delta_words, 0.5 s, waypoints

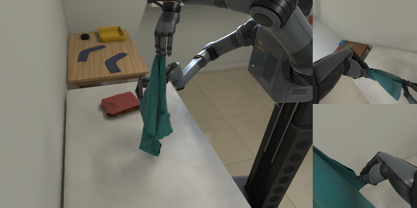R -50 585 877, -23 37 -90, -97 -14 19, 0, tips 15 38 124, 24 50 125, 6 48 125, -13 48 121. L 24 351 813, -1 100 0, 22 0 98, 0, tips 16 -41 125, 24 -54 126, 6 -50 126, -13 -48 121. Base. Camera 1671, 1 58 81, 100 -2 0

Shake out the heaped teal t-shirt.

R left 13 up 19 away 20 tipaway 11 ccw 10 tipleft 5t504523491i499486494m500494497r500500500 L right 19 down 5 away 5 cw 5t503476490i499515493m500509495r500499500 B500500500
